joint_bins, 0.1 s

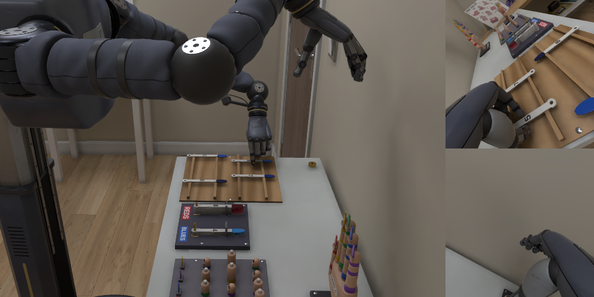R joints 93 21 -70 90 -122 95 -119, 608 -50 425, 0 0 -100, 100 0 0, 96, tips 15 -12 123, 21 106 124, 4 106 125, -13 107 122, -28 104 102. L joints 42 57 -67 71 120 -61 -97, 470 327 17, 1 -9 -100, -5 99 -9, 7, tips 15 -31 124, 15 -63 125, 7 -44 75, -10 -40 66, -21 -39 60. Torso joints 771. Camera 449 -951 699, -5 89 -45, 100 6 0

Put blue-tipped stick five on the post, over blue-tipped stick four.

128 128 128 128 128 128 128 255 128 128 128 128 128 128 128 128 128 128 128 128 128 128 128 128 128 128 128 128 128 128 10 128 125 128 128 131 128 128 128 128 128 128 128 128 128 128 128
